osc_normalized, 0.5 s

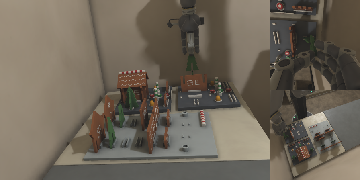R 470 -429 202, -1 -18 -98, -11 -98 18, 2, tips 0 -12 175, 30 7 176, 0 14 179, -30 5 176. Base. Camera 650 856 446, 9 -95 -30, -99 -5 -13

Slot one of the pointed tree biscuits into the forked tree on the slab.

[0.001, -0.001, -0.071, -0.026, 0.010, 0.001, 1.00, 0.000, 0.000, 0.000, 0.000, 0.000, 0.000, 0.000, 0.000, 0.000, 0.000, 0.000, 0.000, 0.000, 0.000, 0.000]
